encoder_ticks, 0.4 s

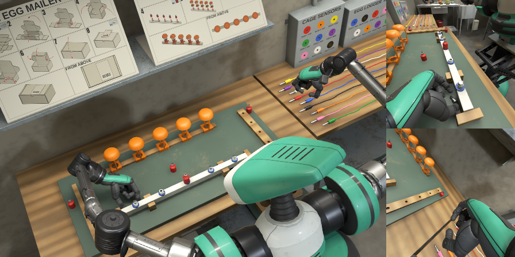R joints 117 84 -71 99 102 -80 -8, 531 -397 183, 1 1 -100, 90 43 1, 10, tips 17 30 106, 18 65 108, 6 44 74, -10 40 66, -21 39 60. L joints 120 46 -116 53 147 -105 -68, 528 315 36, -57 1 -82, -5 100 5, 15, tips 15 -27 124, 14 -70 125, 7 -44 75, -10 -40 66, -22 -39 60. Torso joints 110. Base. Camera -423 447 1306, 65 -27 -71, -46 -88 -9
3380,3008,1238,3174,3205,1140,1955,10,17,30,106,18,65,108,6,44,74,-10,40,66,-21,39,60,3409,2574,727,2656,3722,852,1269,15,15,-27,124,14,-70,125,7,-44,75,-10,-40,66,-22,-39,60,110,0,0,2048

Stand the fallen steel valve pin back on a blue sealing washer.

3380,3008,1237,3174,3205,1140,1954,10,17,30,106,18,64,108,6,44,74,-10,40,65,-21,39,60,3408,2573,726,2655,3722,853,1268,0,16,-38,121,16,-58,123,7,-44,70,-10,-40,62,-20,-39,56,110,0,0,2048
